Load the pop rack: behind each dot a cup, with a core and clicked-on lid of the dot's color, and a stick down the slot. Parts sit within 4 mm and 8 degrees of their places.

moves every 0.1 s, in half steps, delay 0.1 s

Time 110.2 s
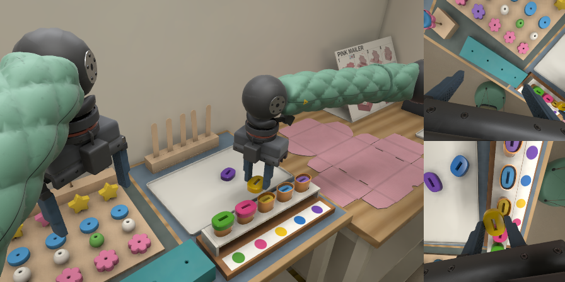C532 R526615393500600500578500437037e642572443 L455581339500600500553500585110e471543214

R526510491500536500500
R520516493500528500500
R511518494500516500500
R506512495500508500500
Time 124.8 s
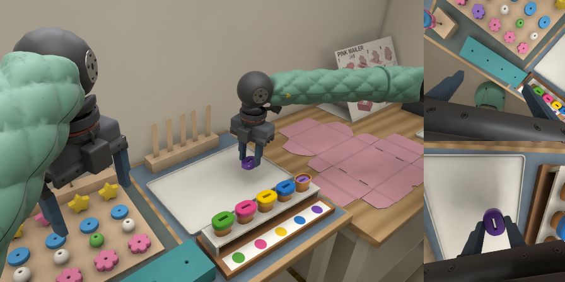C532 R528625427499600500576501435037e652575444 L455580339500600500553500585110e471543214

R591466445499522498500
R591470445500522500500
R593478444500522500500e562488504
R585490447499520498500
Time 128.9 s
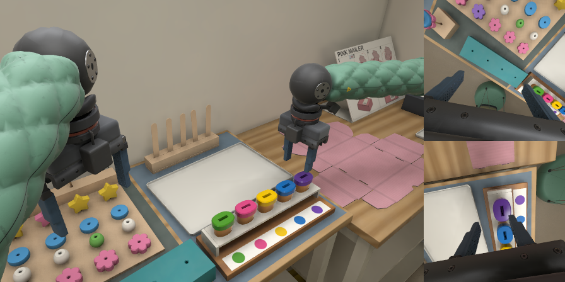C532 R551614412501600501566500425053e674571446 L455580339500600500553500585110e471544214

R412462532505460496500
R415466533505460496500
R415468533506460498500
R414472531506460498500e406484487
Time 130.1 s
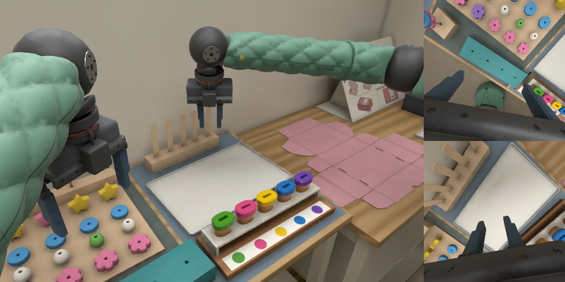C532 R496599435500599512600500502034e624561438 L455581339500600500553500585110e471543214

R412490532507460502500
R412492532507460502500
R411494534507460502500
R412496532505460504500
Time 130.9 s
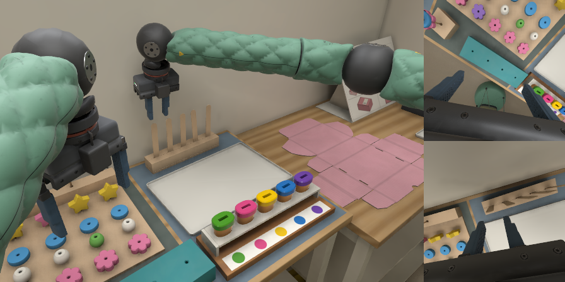C532 R459600449489598516583500556034e593555423 L455581339500600500553500585110e471543214

R485518506502492503500
R500508503
hold
hold
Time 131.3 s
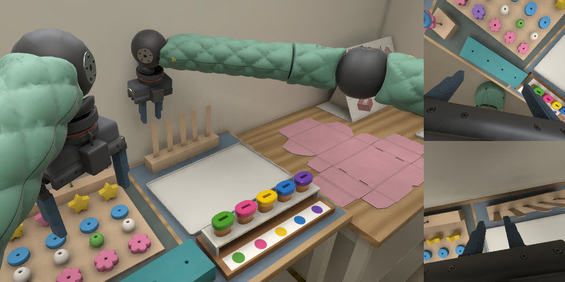C532 R455603451487598516580500561034e588556419 L455581339500600500553500585110e471543214

R502504499
R499514498
R500522497
R503528498
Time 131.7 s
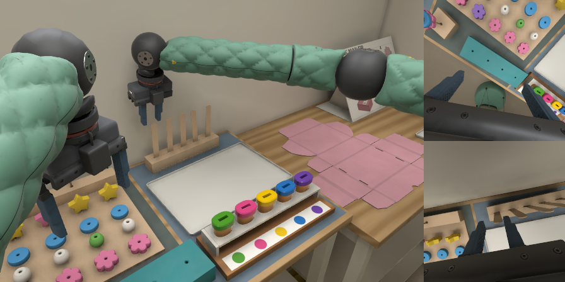C532 R455605451487598517580500560034e588557419 L455581339500600500553500585110e471543214

R504530499
R503526500
R502516499
R503504498
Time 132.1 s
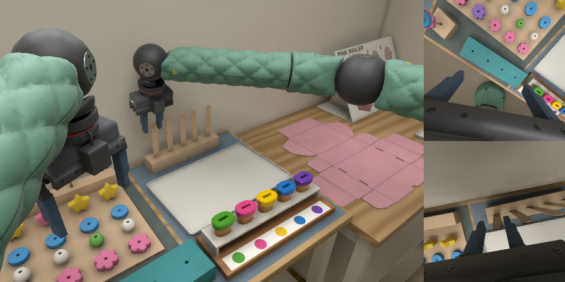C532 R455612451487598517580500560034e588560419 L455581339500600500553500585110e471543214

hold
hold
R503498498500500500478
hold
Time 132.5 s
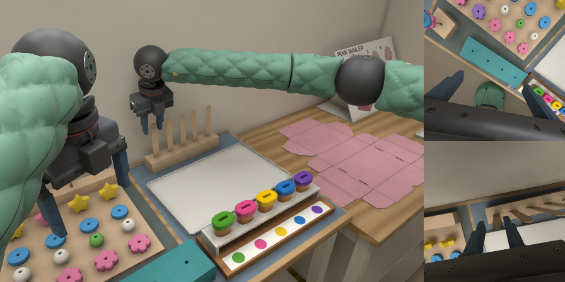C532 R455612451487598517580500560034e589561419 L455581339500600500553500585110e471543214

hold
R502496499
R502494499
R502478499500500500492
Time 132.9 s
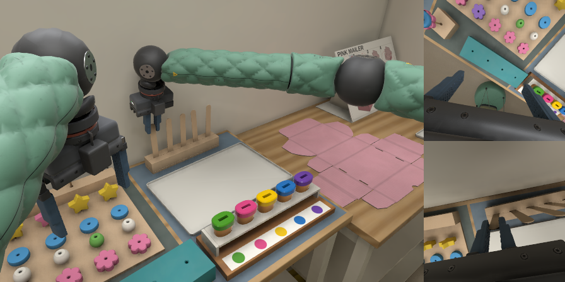C532 R455612451487598517580500560018e588561419 L455581339500600500553500585110e471543214

R503458498
R503436498
R505420496
R514418482
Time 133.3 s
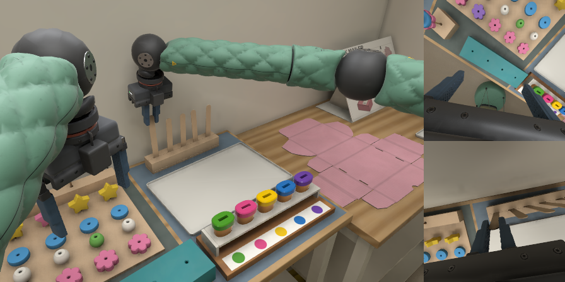C532 R455603451487598517580500560018e588557419 L455581339500600500553500585110e471543214

R526426461
R543438436
R554450418
R563458407
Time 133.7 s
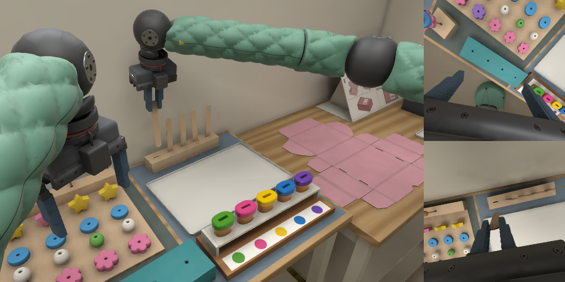C532 R461589441487598517580500560018e594551423 L455581339500600500553500585110e471543214

R564466405497502500500
R563472404e523512515
R564476401499502498500e519514513
R564480398499502498500
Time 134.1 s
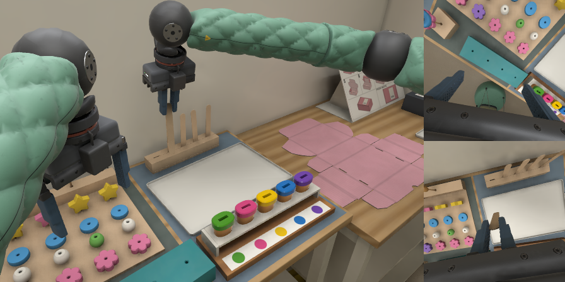C532 R474583422487598517580501560018e605551430 L455581339500600500553500585110e471543214

R565480400
R567484399499502498500
R567488399
R567492399
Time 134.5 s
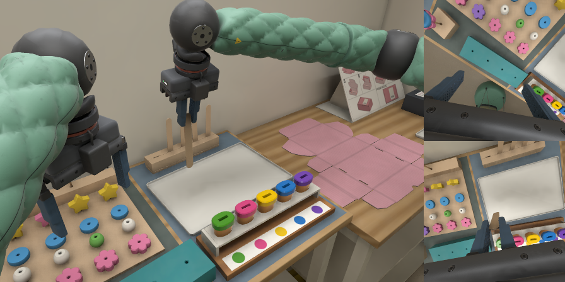C532 R487580401487598517581500558018e611551433 L455581339500600500553500585110e471544214

R566496397499502498500
R562506402
R558516407
R545524432
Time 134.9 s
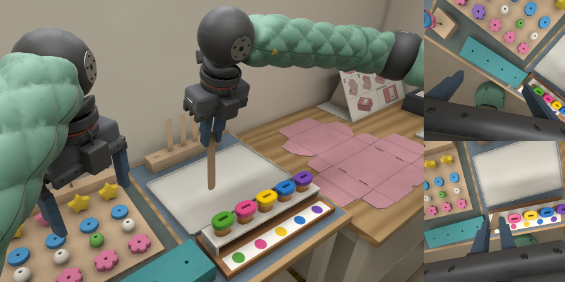C532 R500580381488598518582500558018e613552434 L455581339500600500553500585110e471544214

R528528460
R513520483e501480502
R504506495
hold
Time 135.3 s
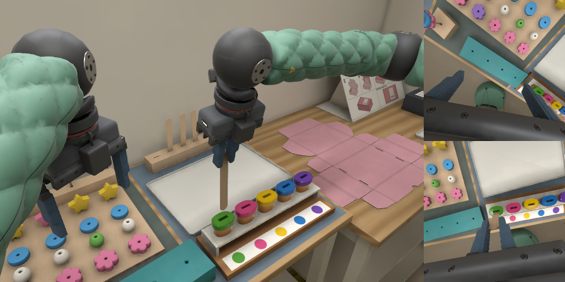C532 R505585374488598517582500558018e614552435 L455581339500600500553500585110e471544214

hold
R500518497
R502540496
R503550498
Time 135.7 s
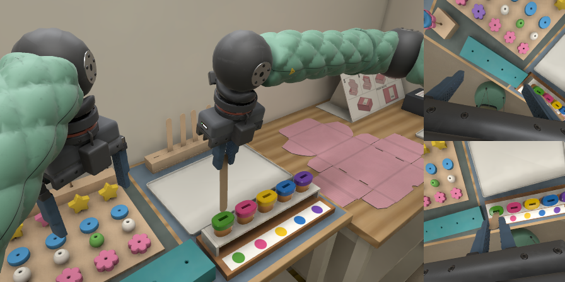C532 R505588373488598517582500558018e614551435 L455581339500600500553500585110e471543214

R502546499
R502552499
R503552498
R503544498
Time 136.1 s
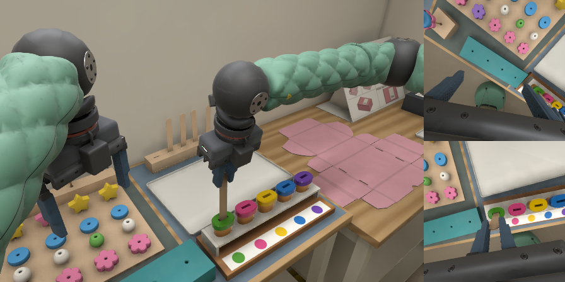C532 R505599374488598517582500558018e615556435 L455581339500600500553500585110e471543214

R502528499
R502512499
hold
R502498496
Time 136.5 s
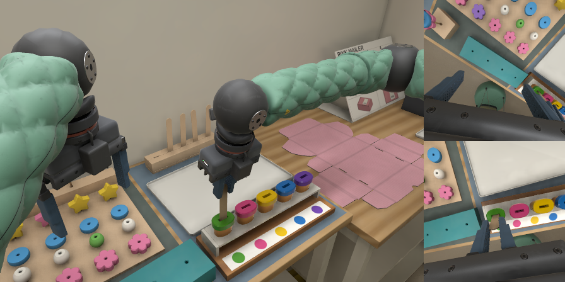C532 R505605374488598517582500558018e616560435 L455581339500600500553500585110e471543214

hold
hold
hold
R503498500
hold
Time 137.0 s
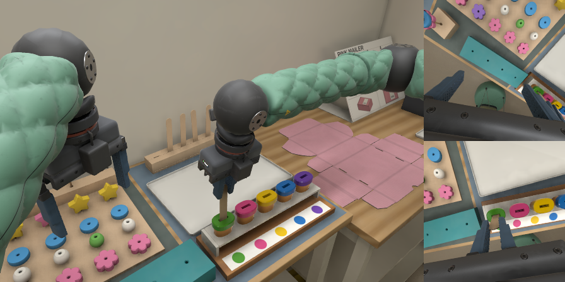C532 R505605373488598517582500558018e615560435 L455581339500600500553500585110e471543214

hold
R502498499500502500500
hold
hold
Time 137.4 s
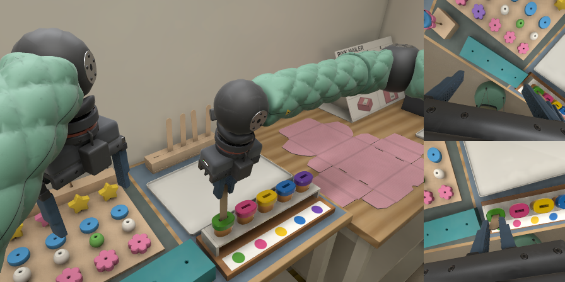C532 R505605374488598517582500557018e616560435 L455581339500600500553500585110e471543214

R502498499501500502517
hold
hold
hold
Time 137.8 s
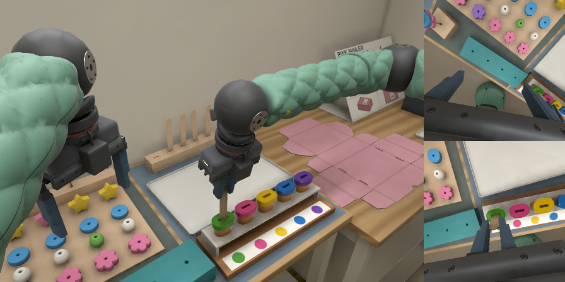C532 R505605374488598517582500557022e616560435 L455581339500600500553500585110e471543214

hold
hold
R503486498
R503466498
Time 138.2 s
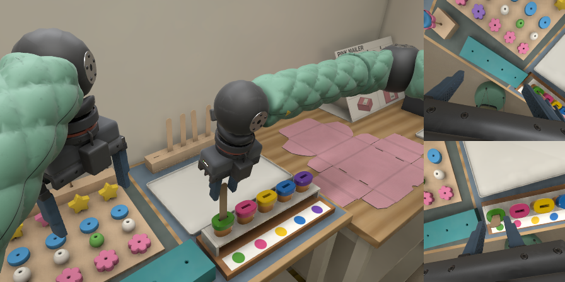C532 R505605374488598517582500557035e616560435 L455581339500600500553500585110e471543214

R500446503
R496438511
R487440532
R471454561500498500500
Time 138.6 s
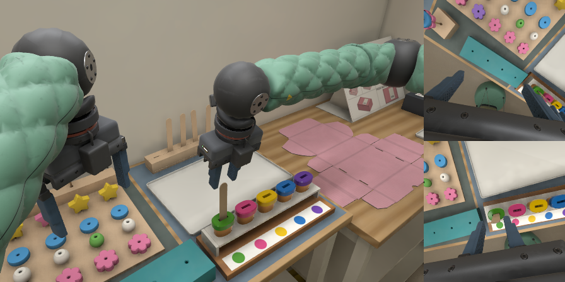C532 R504596375488598517582500557035e615556435 L455581339500600500553500585110e471543214

R460468587
R456480595500498500500
R457488596
R454492599
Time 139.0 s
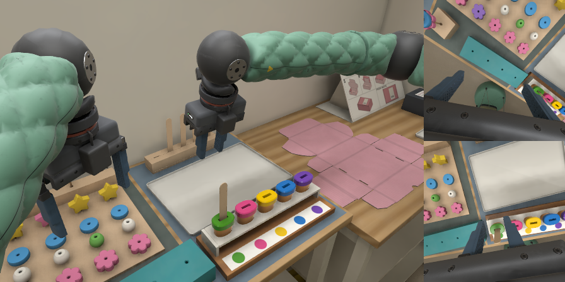C532 R497589391488598517582500558035e617552436 L455581339500600500553500585110e471543214

R455498598
R456502595501498502500
R456504595
R456506595500498500500
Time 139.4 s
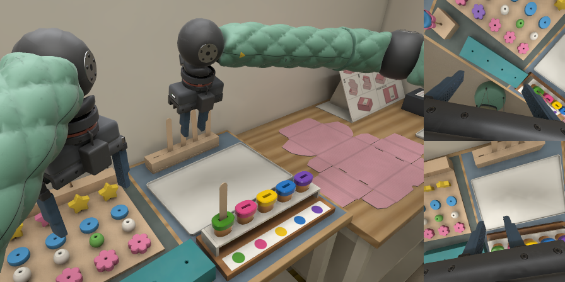C532 R487589412488598517581500559035e616552435 L455581339500600500553500585110e471543214

R456508595
R454512599501498502500
R454516596
R454520593
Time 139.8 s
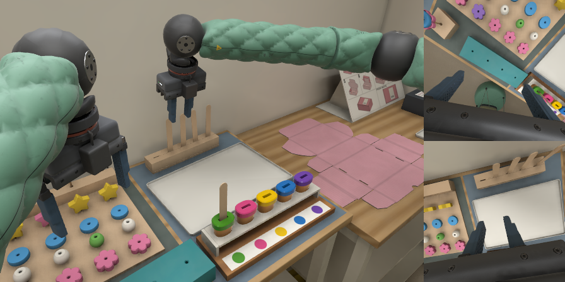C532 R477591433488598516580500560035e611552433 L455581339500600500553500585110e471543214

R458526591503498500500
R460534587
R470536567
R482536540
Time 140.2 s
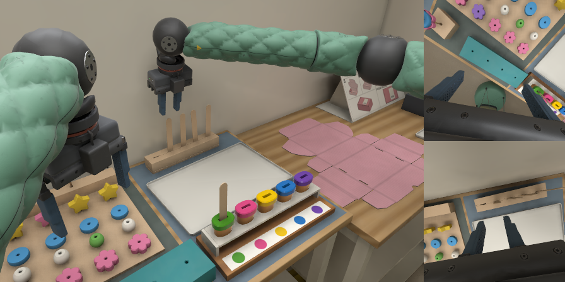C532 R468597453488598516580500561035e602553428 L455581339500600500553500585110e471543214

R492526516
R498508504501500502500
R502498499
hold
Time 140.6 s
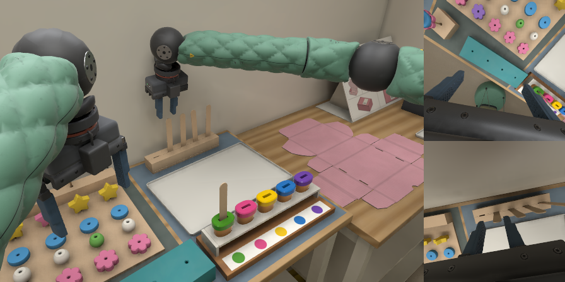C532 R465603459487598516580500561035e598555426 L455581339500600500553500585110e471543214

hold
hold
R500504497
R500512497
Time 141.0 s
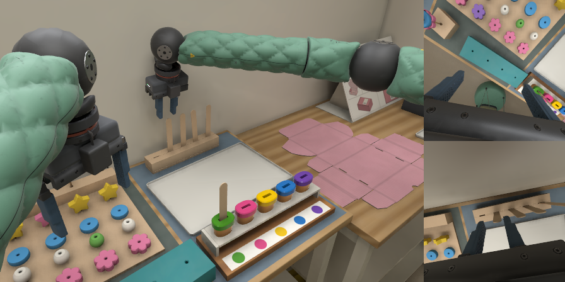C532 R465603458487598516580500561035e598555426 L455581339500600500553500585110e471543214

R502520496
R503526498
R503530498
R502528499
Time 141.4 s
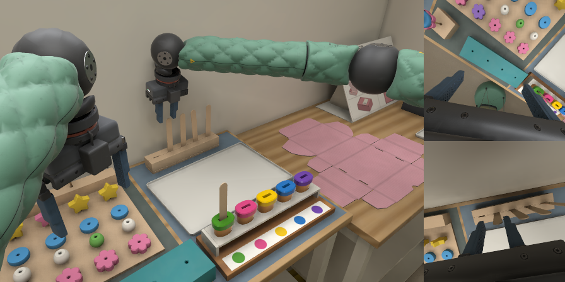C532 R465608458487598517580500561035e598557426 L455581339500600500553500585110e471543214

R502516499
hold
hold
R502496496500500500478
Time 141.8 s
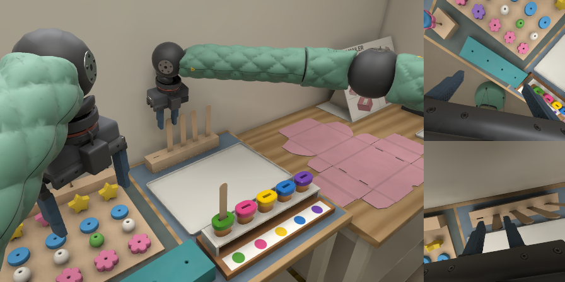C532 R465612458487598516580500561035e598559426 L455581339500600500553500585110e471543214

hold
hold
hold
R502494499
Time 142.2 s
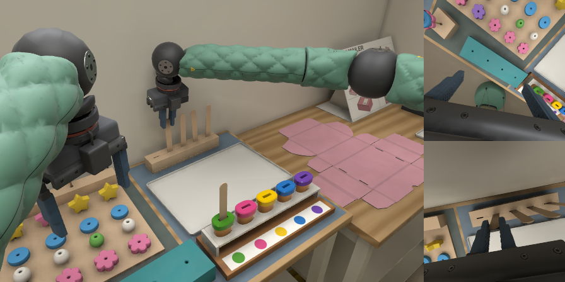C532 R465612458487598516580500561018e598559426 L455581339500600500553500585110e471543214

R502480499
R503460498500500500492
R502434496
R504418495
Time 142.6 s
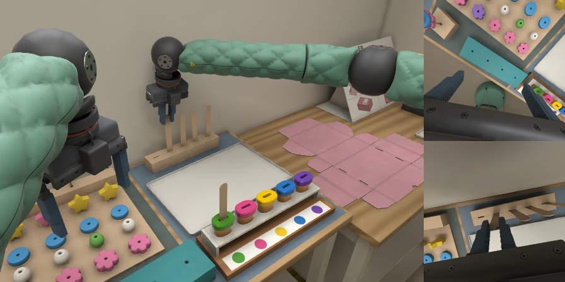C532 R465608458487598516580500561018e598558426 L455581339500600500553500585110e471543214

R511420484
R523430471
R539444449
R551450428500502500500
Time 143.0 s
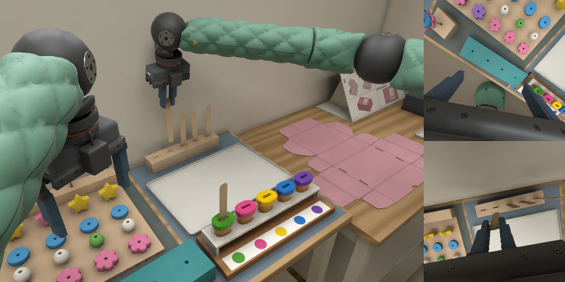C532 R468593454487598517580500560018e601551428 L455581339500600500553500585110e471543214

R559460419
R562468415499502498500
R560472413499502498500
R559476412
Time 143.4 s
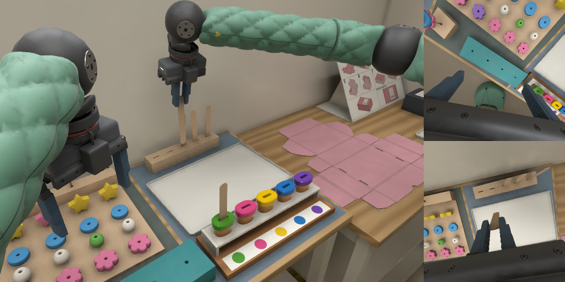C532 R480585438487598517580500559018e612548434 L455580339500600500553500585110e471543214

R562478412499502498500
R562482412497504500500
R562484412
R562486409
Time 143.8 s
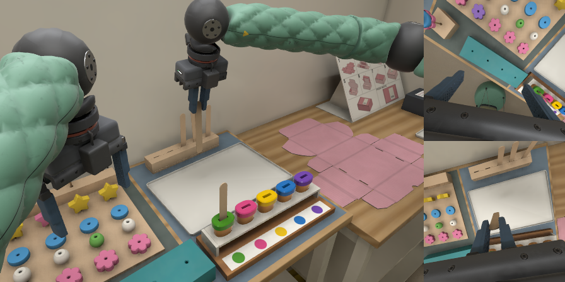C532 R492581420487598517582500558018e621548438 L455581339500600500553500585110e471543214

R562488412499502498500
R562492412
R562496409499502498500
R562502409500502500500
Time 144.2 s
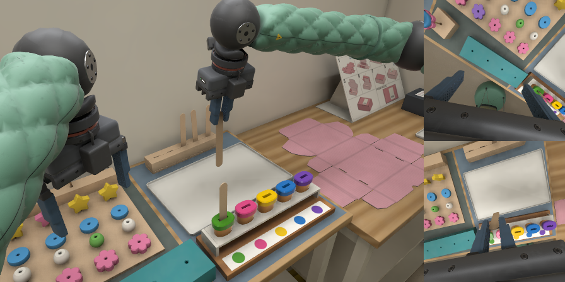C532 R505579402488598517582500557018e627548440 L455581339500600500553500585110e471543214

R560510413500502500500
R555518422499502498500e496510498
R538524444
R521524467
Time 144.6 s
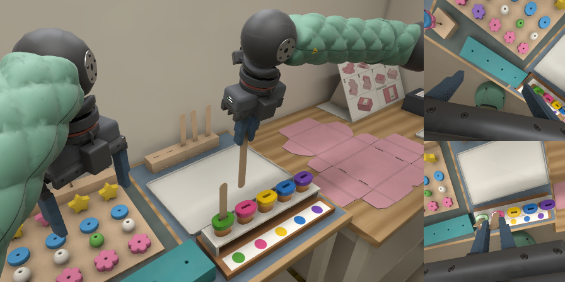C532 R517582385488598518583500556018e629549441 L455581339500600500553500585110e471543214

R508514487
hold
hold
hold
R503518498
